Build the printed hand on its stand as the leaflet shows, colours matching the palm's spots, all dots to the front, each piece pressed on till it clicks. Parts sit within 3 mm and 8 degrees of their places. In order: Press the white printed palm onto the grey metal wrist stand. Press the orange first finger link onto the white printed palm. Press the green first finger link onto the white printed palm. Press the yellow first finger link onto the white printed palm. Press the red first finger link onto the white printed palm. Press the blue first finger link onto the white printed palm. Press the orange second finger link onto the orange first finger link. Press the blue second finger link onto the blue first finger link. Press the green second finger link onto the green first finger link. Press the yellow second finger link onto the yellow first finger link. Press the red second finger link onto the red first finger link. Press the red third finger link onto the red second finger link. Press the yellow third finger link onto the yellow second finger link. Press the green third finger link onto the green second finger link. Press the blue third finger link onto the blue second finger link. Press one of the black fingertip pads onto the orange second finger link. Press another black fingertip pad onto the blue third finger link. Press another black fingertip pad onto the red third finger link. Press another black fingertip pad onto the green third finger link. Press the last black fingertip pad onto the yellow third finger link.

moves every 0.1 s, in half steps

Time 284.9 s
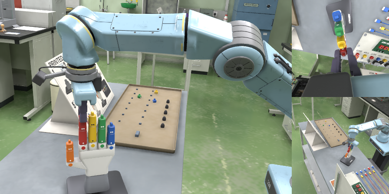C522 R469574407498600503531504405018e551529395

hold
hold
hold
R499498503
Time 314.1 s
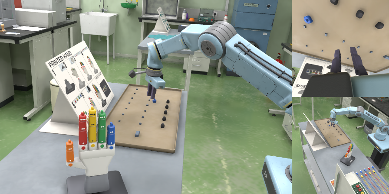C522 R515613548489599503545508411023e562538478

R528534610501496506500
R527530604501496508500
R523524588
R517516565502498504500
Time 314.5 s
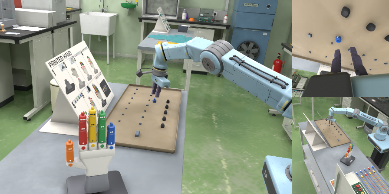C522 R521619569486599503547510412023e569555496

R508510538
R503504516501500502500
hold
R500500500
hold
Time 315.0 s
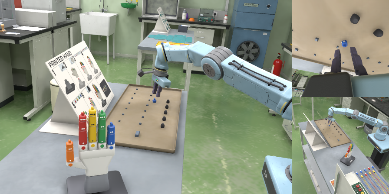C522 R522620572484599503547510412023e572562501

hold
hold
R499500503
hold
hold
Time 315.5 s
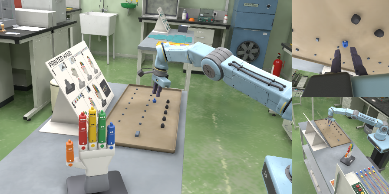C522 R522620573485599503547510412023e572563501

hold
R499518498500502500500
R497534499500504500500
R495536498
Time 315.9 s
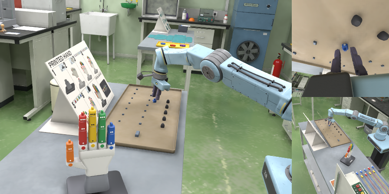C522 R521625572485599504545510412023e571564501

R497528497
R501518497
R501508497
R501500497
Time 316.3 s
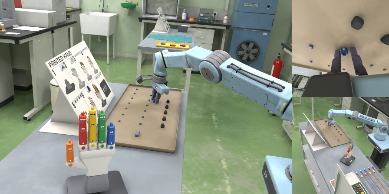C522 R521628572485599504545511412023e571565501

hold
R502500499
hold
R500500500500500500477
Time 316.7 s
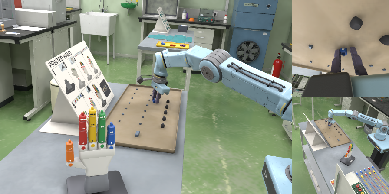C522 R521628572485599504545510412023e570564501

hold
R500500500
hold
hold
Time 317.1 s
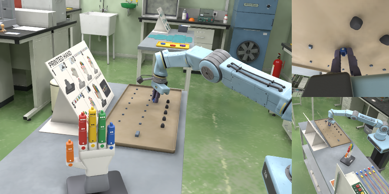C522 R521628572485599504545510412015e570564501

hold
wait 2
R500490500
R498478496
R493472468502492499500
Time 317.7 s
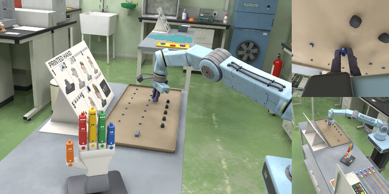C522 R521626571484599504545510412015e570563500

R486470438501484497500
R480464413503474497500
R479458400504462494500
R477452390504452494500
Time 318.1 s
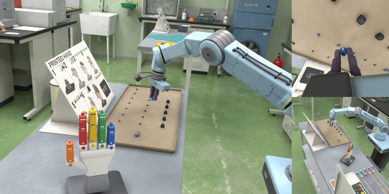C522 R518618554486599503562511423015e565543486

R476448388503444492500
R477448390505442491500
R477448390505442491500
R476448388503438492500
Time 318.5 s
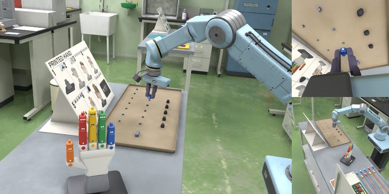C522 R512607529490600502589510456015e565526470

R477448390501438493500
R477448390501438493500
R477448390501438493500
R476448388499438494500
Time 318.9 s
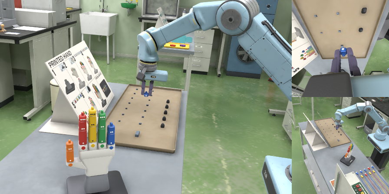C522 R507595505495600500600505503015e568515457

R477450390499438494500
R475450391499438494500
R475450391498438494500
R477452390498438494500
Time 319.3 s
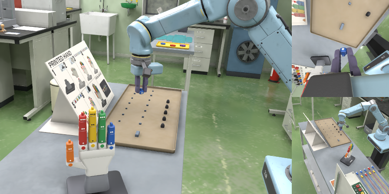C522 R502584480500600499587501549015e571509447

R478452388497438497500
R475456387496438495500
R476456388496438495500
R475458387494436496500
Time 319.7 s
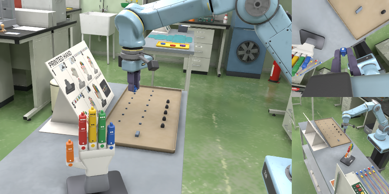C522 R497574455504600497555500584015e571506438

R477460386494438496500
R476464384494438496500
R475468382492438497500
R475474387492440497500
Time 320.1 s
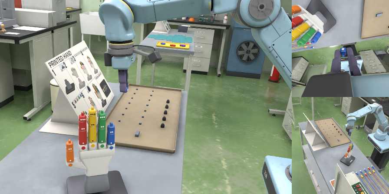C522 R491566430509600496509503600015e567509430

R477480390492442497500
R480486404490450498500
R487494434493466499500
R492498466496480500500
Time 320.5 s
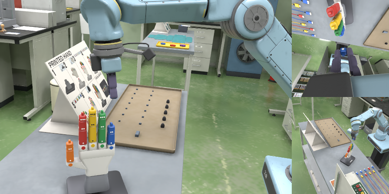C522 R487562410512599495473509596015e561515423

R497500488
hold
R500500500
hold
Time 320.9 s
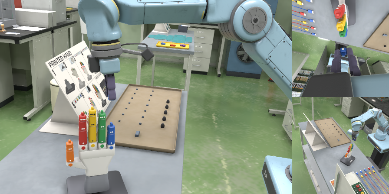C522 R487562408512599494470509595015e560516422

R500518500
R500550500502500499500
R500566500
R500560500
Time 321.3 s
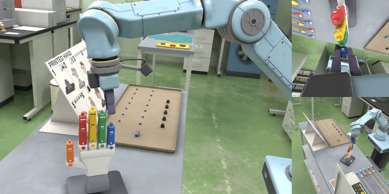C522 R487573408513599495469509595015e560516422

R502540499
R500522500
R500512500
R501508502
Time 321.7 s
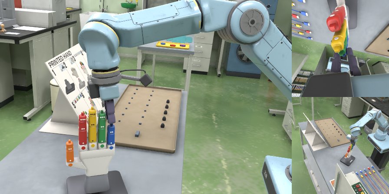C522 R487578408513599495470509595015e559517423

R501512502
R500518500
R500520500
R500522500
